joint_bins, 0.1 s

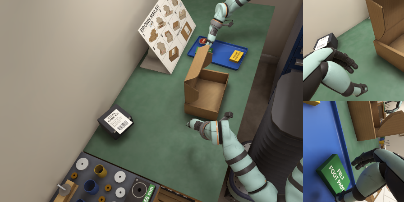R joints 75 62 -112 69 -13 42 25, 542 -307 50, 45 5 -89, -12 99 -1, 65, tips 12 1 104, 18 78 105, 4 78 105. L joints 7 42 -8 126 71 -87 60, 403 227 122, -4 -34 -94, -100 10 0, 36, tips 12 -15 105, 18 -63 105, 3 -63 105. Torso joints 337. Base. Camera 273 698 996, 34 -49 -81, -90 -41 -13

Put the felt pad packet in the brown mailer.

124 125 130 123 128 129 126 206 128 128 128 128 128 128 128 128 128 128 128 128 128 128 128 128 112 128 128 128 128 128 128 128 128 128 128 128 128 128
